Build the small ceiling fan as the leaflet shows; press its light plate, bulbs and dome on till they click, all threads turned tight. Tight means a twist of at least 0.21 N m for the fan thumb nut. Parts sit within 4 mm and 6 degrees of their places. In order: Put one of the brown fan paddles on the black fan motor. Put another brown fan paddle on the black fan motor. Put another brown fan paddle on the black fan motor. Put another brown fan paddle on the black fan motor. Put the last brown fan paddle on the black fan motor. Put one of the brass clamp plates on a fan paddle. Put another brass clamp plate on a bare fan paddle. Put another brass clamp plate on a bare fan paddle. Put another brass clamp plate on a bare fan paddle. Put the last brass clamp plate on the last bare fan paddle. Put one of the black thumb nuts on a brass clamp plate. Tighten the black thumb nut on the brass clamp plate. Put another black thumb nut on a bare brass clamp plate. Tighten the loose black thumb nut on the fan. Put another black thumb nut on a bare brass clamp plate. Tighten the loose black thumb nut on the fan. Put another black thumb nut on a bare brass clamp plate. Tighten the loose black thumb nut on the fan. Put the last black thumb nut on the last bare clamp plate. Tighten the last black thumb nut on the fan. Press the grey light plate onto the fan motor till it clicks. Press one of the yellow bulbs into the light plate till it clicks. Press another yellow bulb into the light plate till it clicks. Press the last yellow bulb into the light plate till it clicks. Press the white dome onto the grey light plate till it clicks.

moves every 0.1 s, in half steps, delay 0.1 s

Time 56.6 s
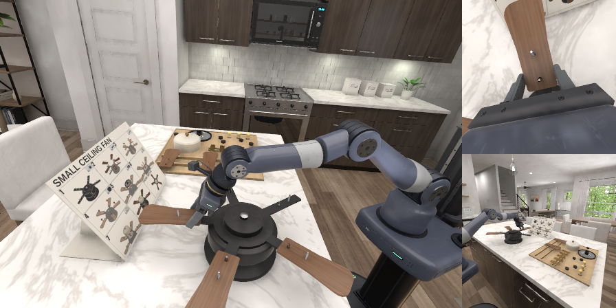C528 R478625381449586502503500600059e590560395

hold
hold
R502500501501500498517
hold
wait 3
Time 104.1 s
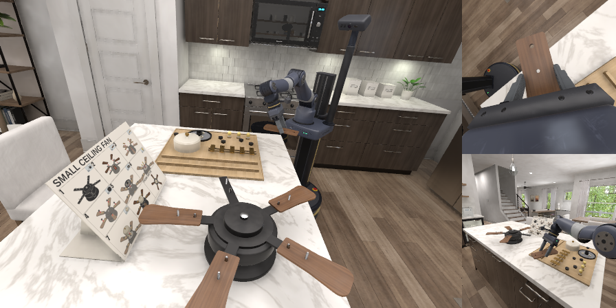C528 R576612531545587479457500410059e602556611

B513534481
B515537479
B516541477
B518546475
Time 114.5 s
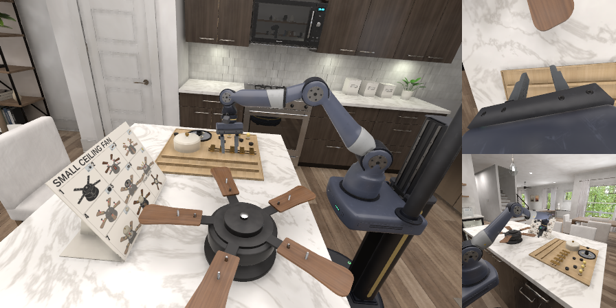C528 R507619478507596472401503485046e583545474

R508538623517508502500
R508538623517510502500
R508538623518510505500
R506538622518510505500
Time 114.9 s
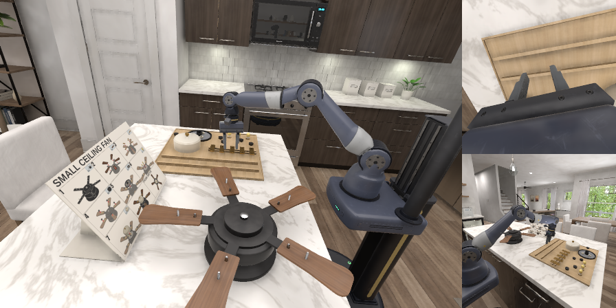C528 R509628505504599484400503493046e583550484

R507540616516510504500
R506540601514508503500
R507538584511506504500
R504534559510504503500
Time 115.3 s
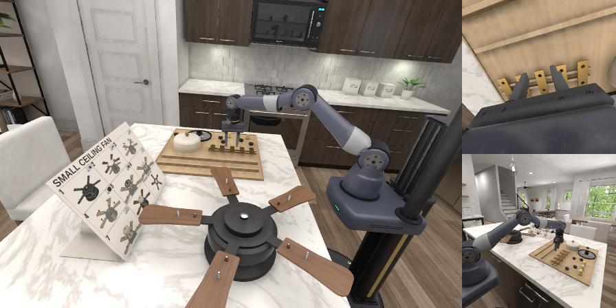C528 R510637530501600495400501500046e582557494

R504530534506504501500
R501520514
R502506505
R502500501
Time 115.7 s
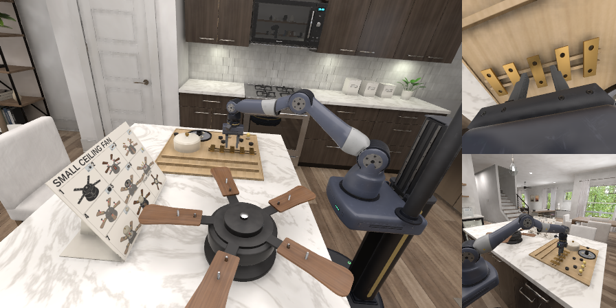C528 R511644539500600500400500503046e581562498

hold
hold
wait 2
R502498496
hold
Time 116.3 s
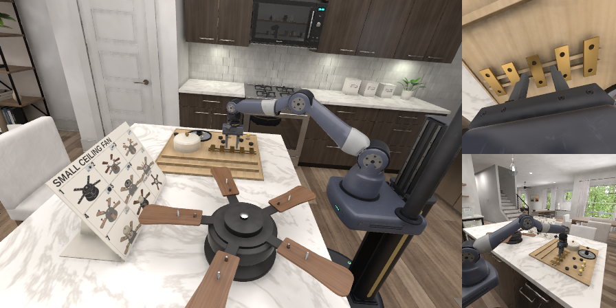C528 R511644540500600500400500503046e581562498

hold
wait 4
R504504505
R509508509
R509512509500502500500
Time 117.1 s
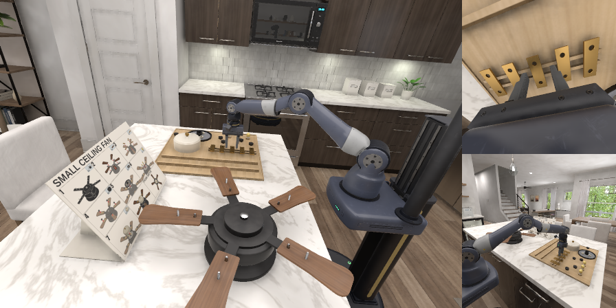C528 R511644540500600500400500502046e581562498

R506510506
R504510502
R502510501
R502508501
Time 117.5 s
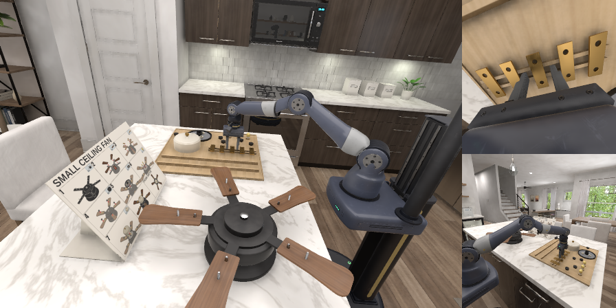C528 R512647541500600500400500503046e581564499

R503504499
R503500499
hold
R501498498500500500471
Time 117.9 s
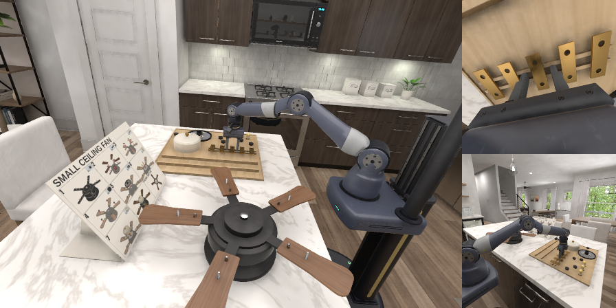C528 R512649541500600500400500503046e581564499

hold
hold
hold
hold
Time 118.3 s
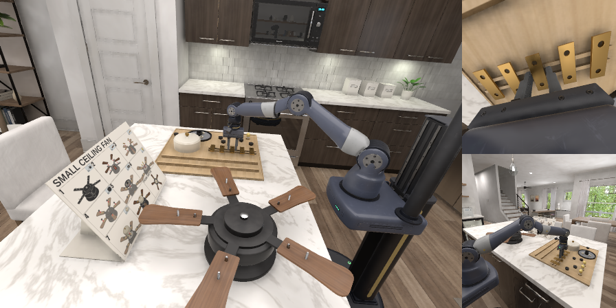C528 R512649541500600500400500503026e581564499

hold
hold
R502498501499500502490
hold
hold
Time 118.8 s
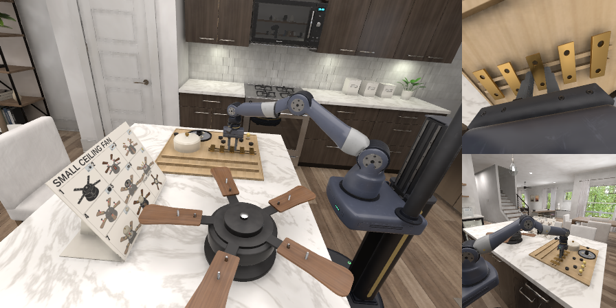C528 R512649541500600500400500503025e581564499

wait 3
R503478499
R503456495
R503440474502498501500
R502436446501496498500
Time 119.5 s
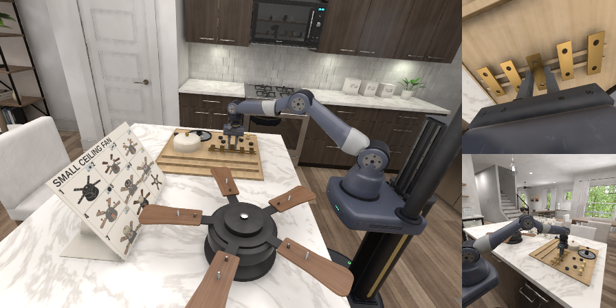C528 R512644541499600500400499503025e582562499

R499438415501494498500
R497446389500492500500
R499452378500490500500
R500456376498490499500
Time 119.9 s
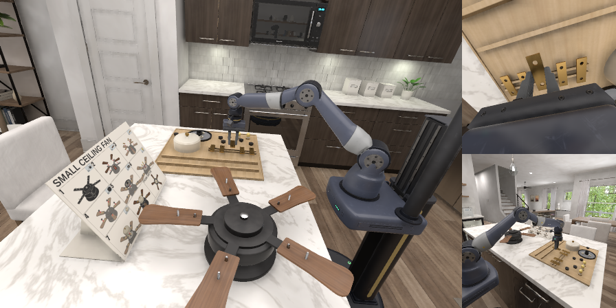C528 R511632524500600501400500499025e585549488

R500458376498492499500
R499458378498492499500
R498458375498490499500
R499460378500490500500
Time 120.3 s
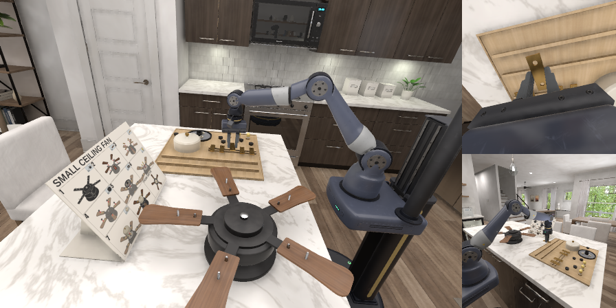C528 R509623497500600500400500492025e588540474

R498462375499492502500
R498466375497492501500
R498480375498490499500
R498490371500490500500
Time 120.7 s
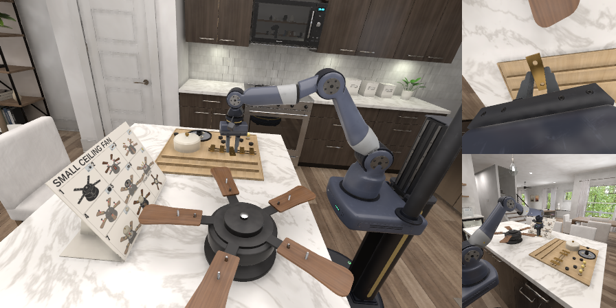C528 R508615470500600500401500486025e590535462

R498498371500490500500
R498498375499490502500
R496500386497492501500
R498500401498494499500
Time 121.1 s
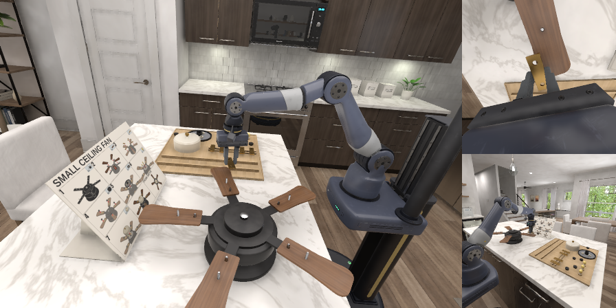C528 R506614442500600500402500478025e589537450

R500500425500494500500
R502498446
R502498467
R500500479498498499500
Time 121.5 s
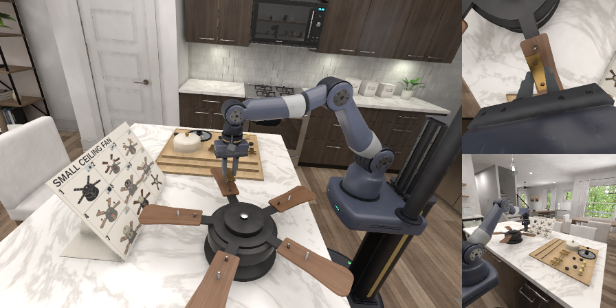C528 R505614424500600500403500474025e587540442

R500498488
R502498492
hold
hold
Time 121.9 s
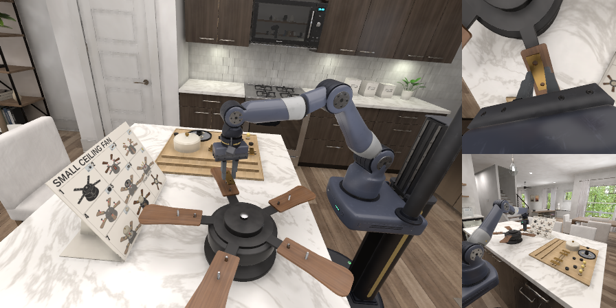C528 R505615420500600499404500473025e586541440

hold
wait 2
R502498505
hold
hold
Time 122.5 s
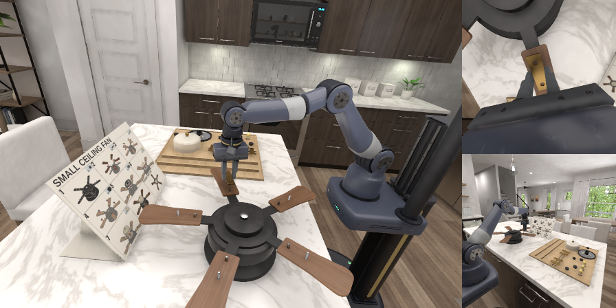C528 R505615420500600499404500473025e586541440

hold
R504496502
hold
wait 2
R504506502501498503500
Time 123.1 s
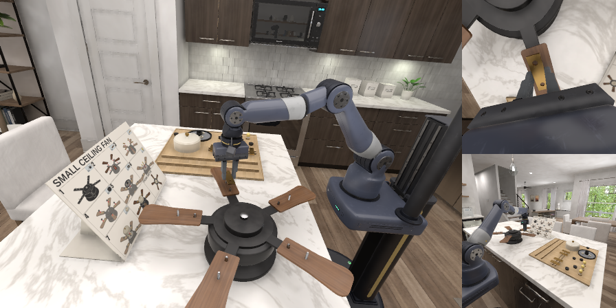C528 R505615420500600499404500473025e586541440

R504516500
R503520499
R502520501
R502520501
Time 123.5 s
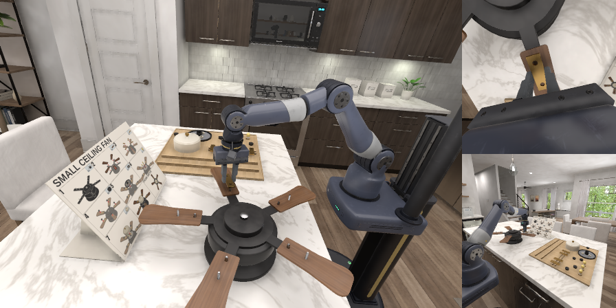C528 R505618420499600500404499472025e587541440

R504518502
R502514501
R502510501
R504506502
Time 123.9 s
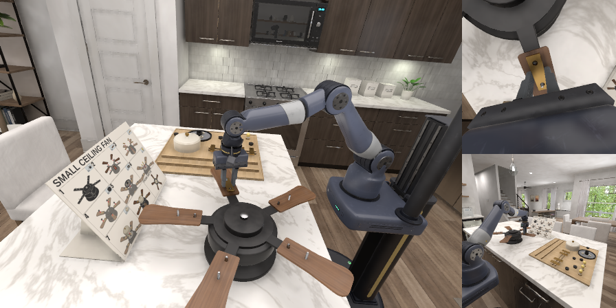C528 R505623420499600500404499472025e586542440

R504502502
hold
R501498503
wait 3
R502498501500500500513
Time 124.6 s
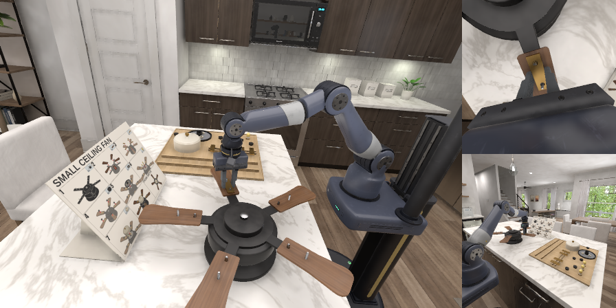C528 R505624420499600500404499472025e585542440

hold
hold
R504498502
R504482502
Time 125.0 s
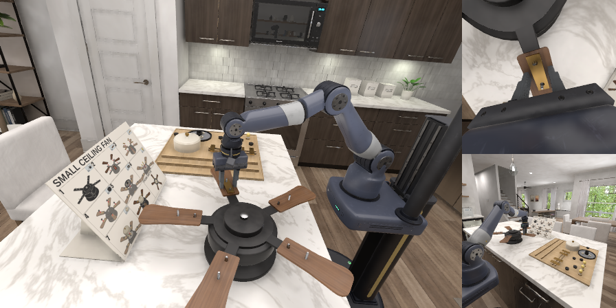C528 R505624420499600500404499472038e585543440

R504454502
R501438519500514500508
R498444549502538501500
R495466584504564500500
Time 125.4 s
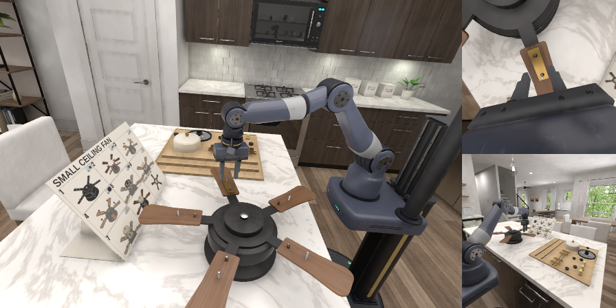C528 R505614423499600500402499480045e587540441

R493484608504586502500
R492500623504600502500
R492506626504602502500
R492512623505600503500
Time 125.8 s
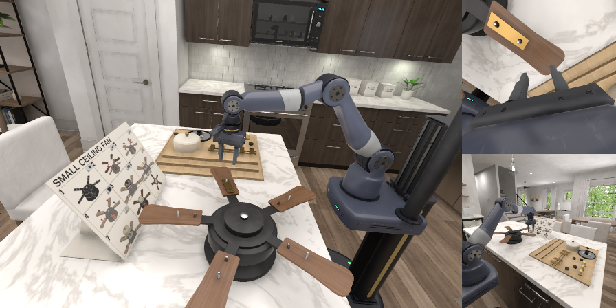C528 R503612446499600503410498544046e588538450

R492516621504600505500
R491520620506600506500
R492526623506600506500
R492532619505598507500
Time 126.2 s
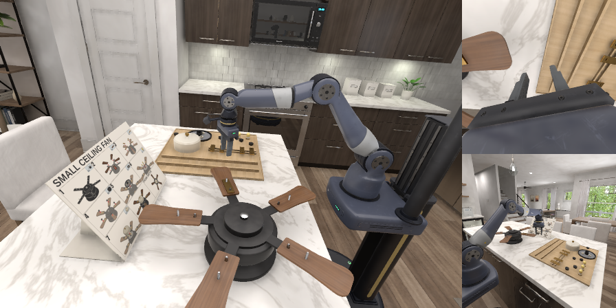C528 R502616473500600507465494593046e585540460

R492536619504598509500
R490538618504596509500
R490540618504596509500
R491542616506596510500
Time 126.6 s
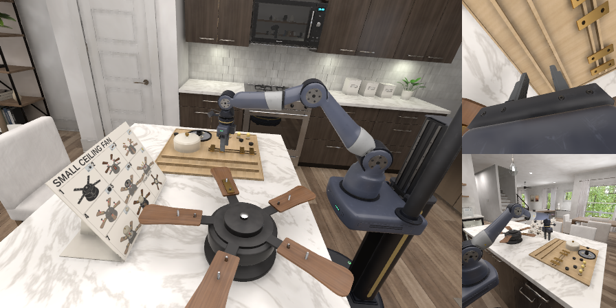C528 R500624499500600510537491592046e581547472

R492540614506594510500
R491540616505594512500
R491540612505592512500
R493542599505582512500
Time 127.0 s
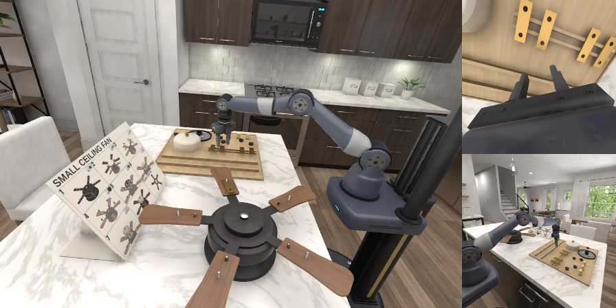C528 R498634524500599513589494545046e577559484

R494542581503568511500
R495536559504548509500
R497530535502530505500
R499520518501514503500
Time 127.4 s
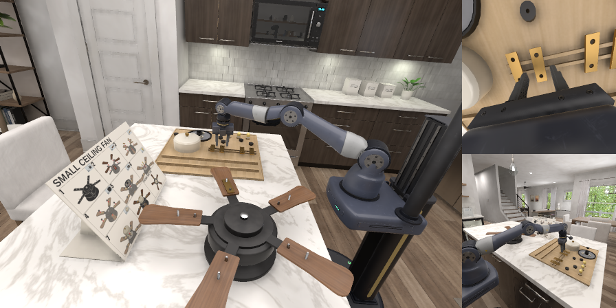C528 R497642540500599515600500501046e574575494

R501508507502506501500
hold
hold
hold
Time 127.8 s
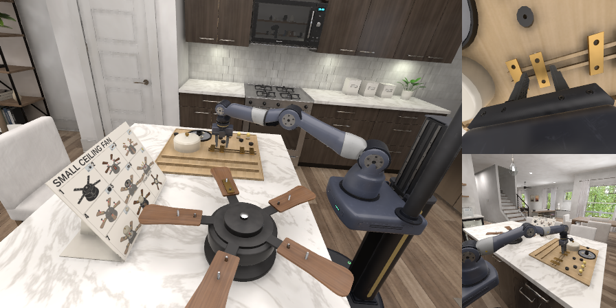C528 R497644542500599516600500497046e573580495

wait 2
R502498496
hold
R502498496
hold
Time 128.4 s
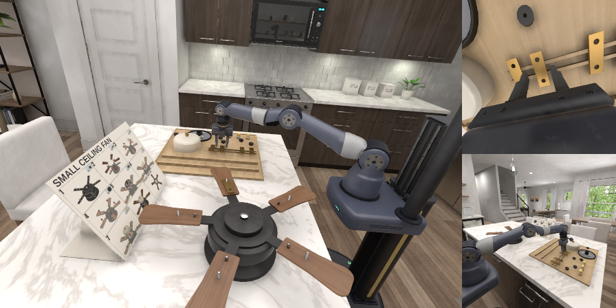C528 R497644541500599516600500497046e573579495

hold
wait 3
R504510500
R508520502
R506518501
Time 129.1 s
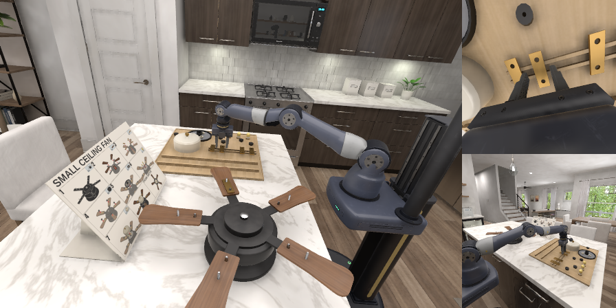C528 R497646541500599516600500497046e573579495

R503510499
R501506498
hold
R503498499
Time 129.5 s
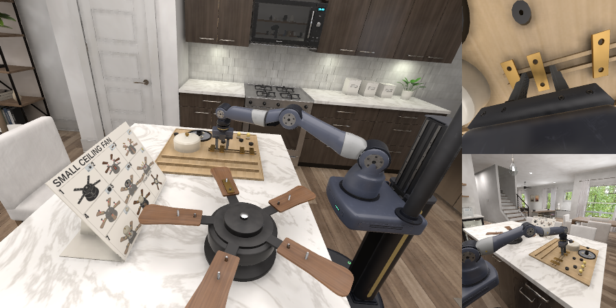C528 R498648541500599516600500497046e573579495

R503498499500500500471
hold
hold
hold
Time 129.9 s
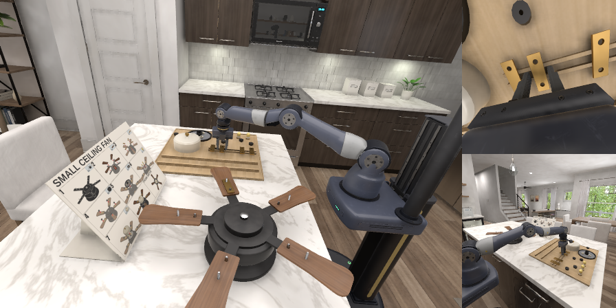C528 R498648541500599516600500497032e573579495

hold
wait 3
R503478499
R505458496500498500500
R510444474500496500500
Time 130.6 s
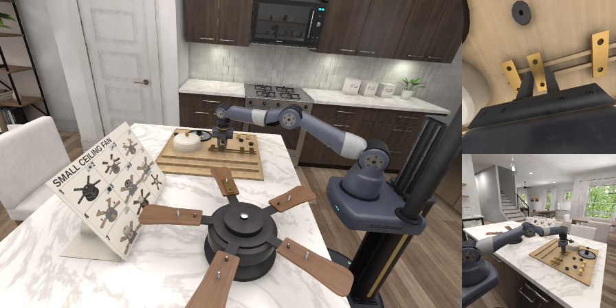C528 R498647541500599516600500497025e573578495

R518444446500492500500
R529448413500488500500
R537460390498484499500
R541466376498482499500
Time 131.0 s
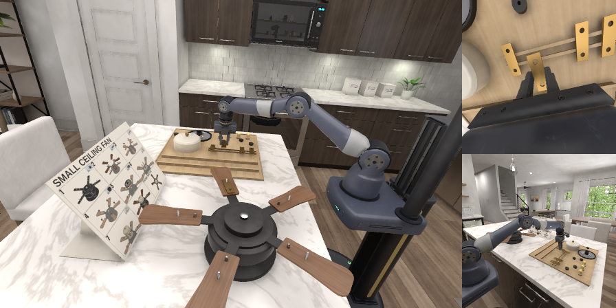C528 R501636531499599516600500503025e578561488

R542474377498482499500
R542476377498482499500
R541476376498482499500
R540474378498484499500
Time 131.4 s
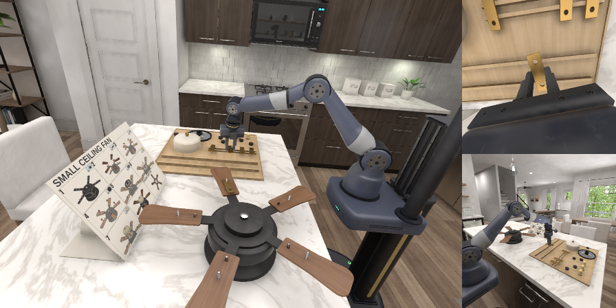C528 R508630504497599515599500517025e587541474

R542476379498484499500
R542476377498482499500
R542474377498482499500
R540474378498482499500
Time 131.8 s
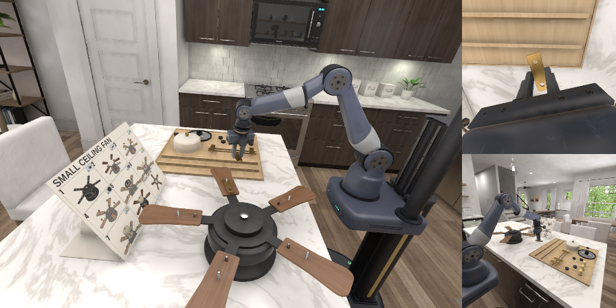C528 R516625477496599514596500529025e596531461

R539476380498482499500
R540476378500482500500
R539474380500482500500
R539474380498482499500
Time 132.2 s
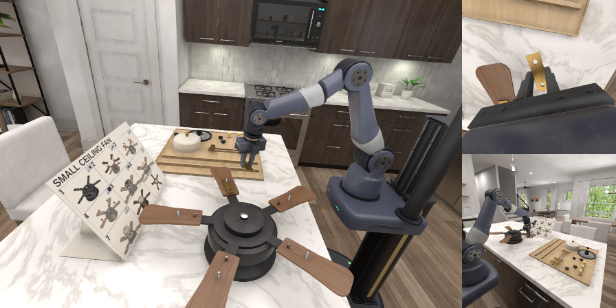C528 R524620449494599513591500542025e604525450

R539476380498482499500
R539478380499482502500
R540482378499482502500
R540488378500482500500
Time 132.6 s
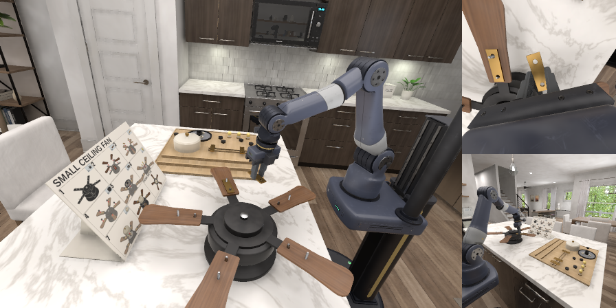C528 R531615422492599512584500554025e610523441

R539494380498482499500
R540496378498482499500
R540496378500482500500
R538498377500482500500
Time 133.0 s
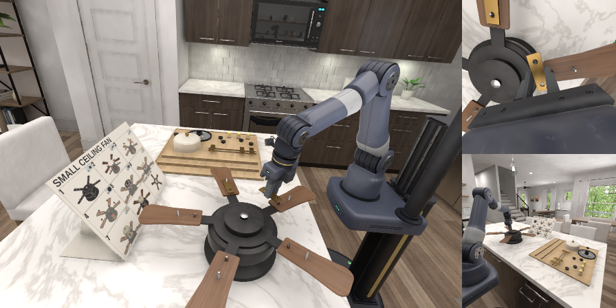C528 R539613395490599511576500565025e612524431

R538500382500482500500
R535502391499484502500
R532502405499486502500
R523500428500490500500
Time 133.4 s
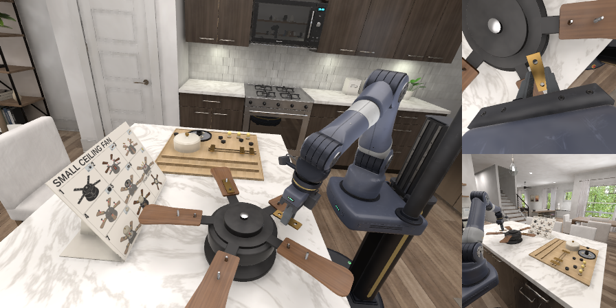C528 R547614368488599510567500575025e613529418

R516500450500492500500
R510500469
R509498480497496501500
R507498488
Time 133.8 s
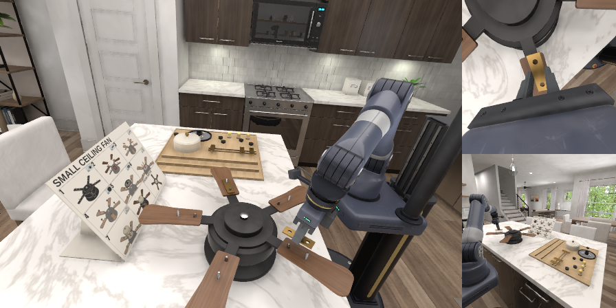C528 R550614355487599510562500579025e613533411

R504498493500498500500
hold
hold
hold
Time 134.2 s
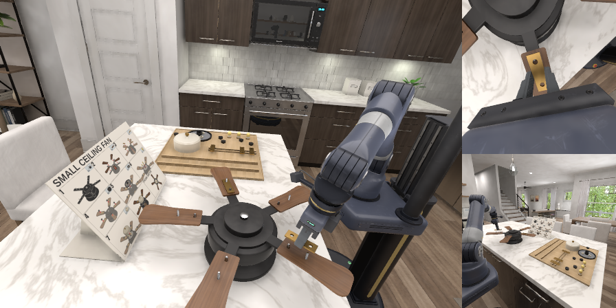C528 R551614353487599509561500580025e613534410

hold
hold
R500498504
hold
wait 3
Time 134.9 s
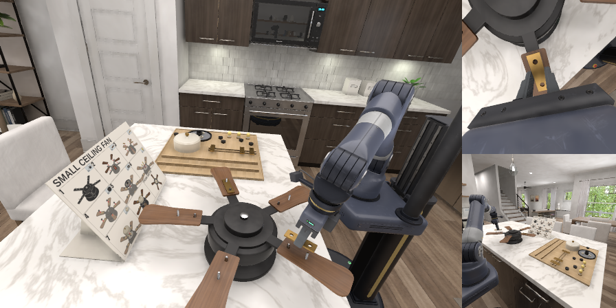C528 R551614354487599509561500580025e613534410

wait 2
R501504498
R500508496498502499500
R498510495
R498510499
R499516502
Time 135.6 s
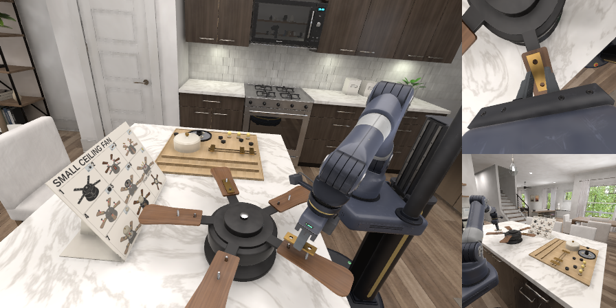C528 R551616352488599509561501579025e612535409

R501518503
R503520504
R502518501
R502516501
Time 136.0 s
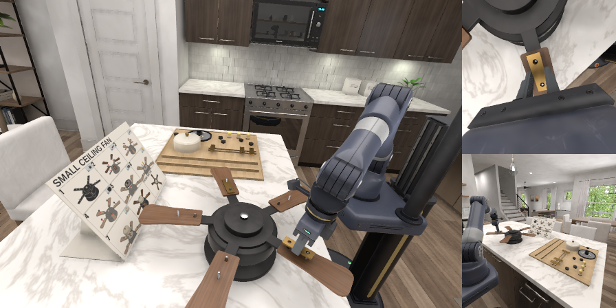C528 R550620352488599509561500579025e611536408

R502512501
R501506503
R501504503
hold
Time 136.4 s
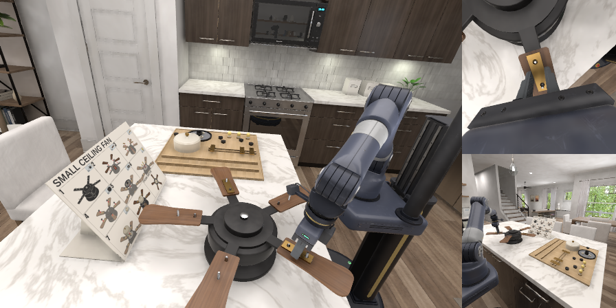C528 R550623352488599509561500579025e611537408

hold
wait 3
R502500501500502500513
hold
hold
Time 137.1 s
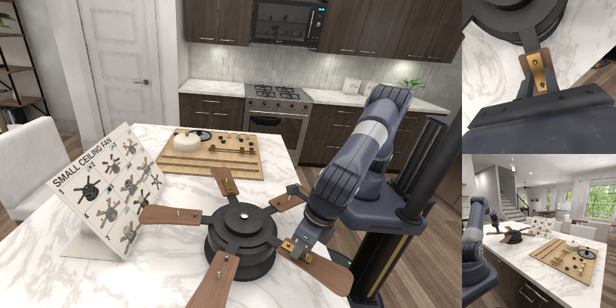C528 R550623352488599509562500579026e611537408

hold
R501484503
R501456503
R498440520499502502508
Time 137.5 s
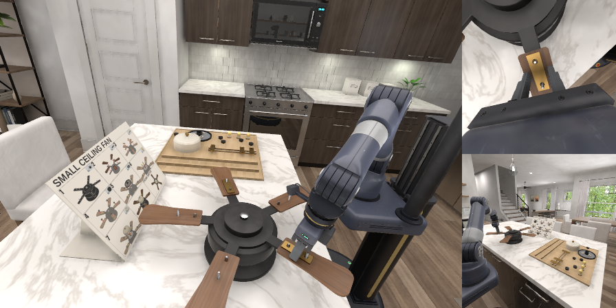C528 R550622352488599509562500578038e611537408

R493444553500506500500
R489462590498512499500
R486484616498516499500
R483498630500518500500
